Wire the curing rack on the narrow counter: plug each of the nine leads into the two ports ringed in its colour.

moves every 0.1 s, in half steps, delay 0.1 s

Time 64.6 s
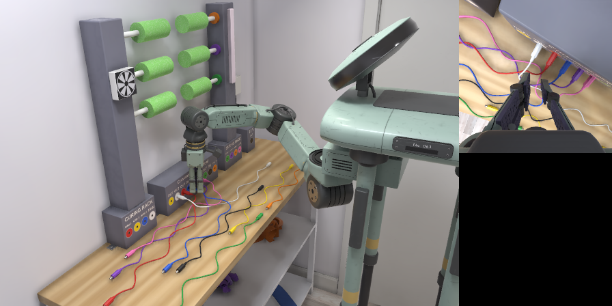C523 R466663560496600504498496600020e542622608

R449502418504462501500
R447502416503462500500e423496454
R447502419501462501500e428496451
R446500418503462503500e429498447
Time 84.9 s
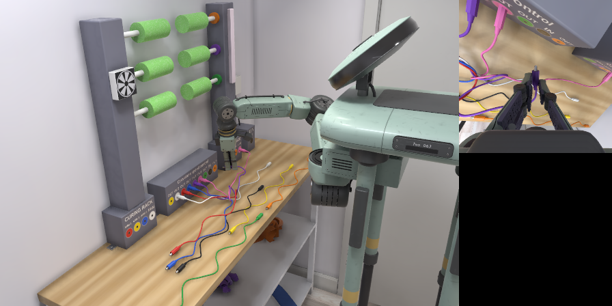C523 R499663606507597524511475596012e582616610

R544500608511532500500e534500494
R536510604511530500500e521504498
R526518600510530501500e509510503
R506530583508524500500e492510506
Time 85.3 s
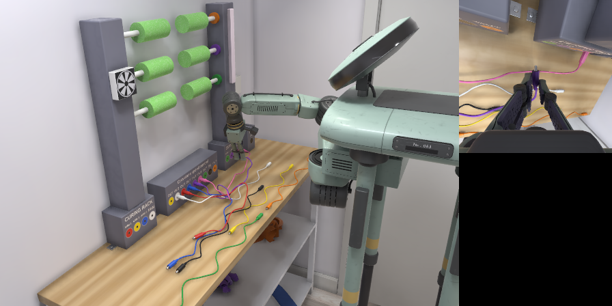C523 R508664629513595529533468589012e590617609

R493536562507518501500
R488530538
R489518520
R493508507
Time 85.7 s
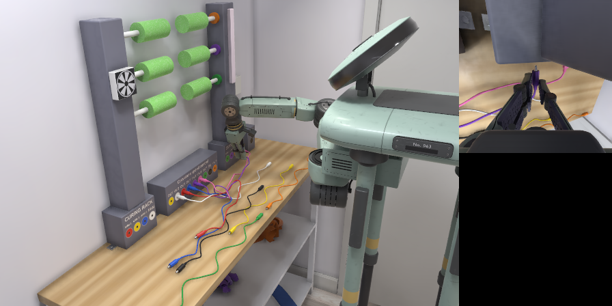C523 R508670643517594531545465582012e587619611

hold
hold
hold
hold
